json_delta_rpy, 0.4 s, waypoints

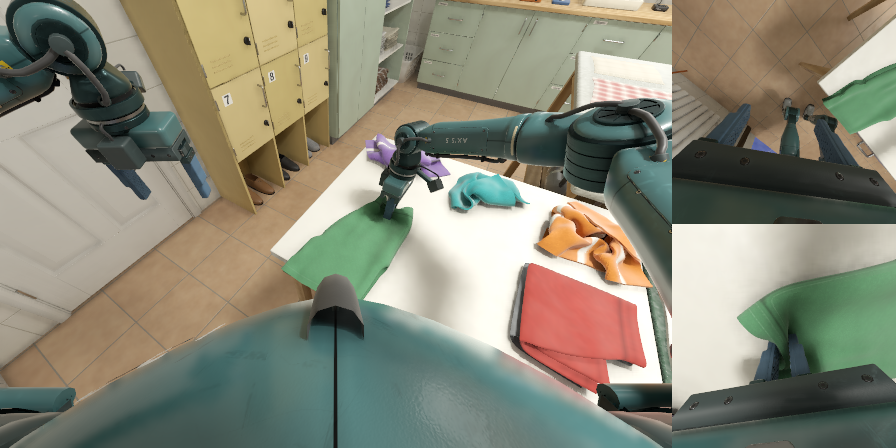R 539 -145 835, -14 9 -99, -84 52 16, 15. L 399 266 1052, 0 0 -100, 3 -100 0, 90. Base. Head 0 52. Camera 105 0 1333, 62 0 -78, 0 -100 0

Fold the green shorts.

{"right": {"position": {"x": -4.7, "y": 3.8, "z": -0.5}, "rotation": {"roll": 1.3, "pitch": 2.1, "yaw": 0.0}, "grip": 0.00}, "left": {"position": {"x": 0.1, "y": -0.3, "z": -0.2}}, "base": {"forward": 0.0, "left": -0.1, "turn_left": 0.0}}
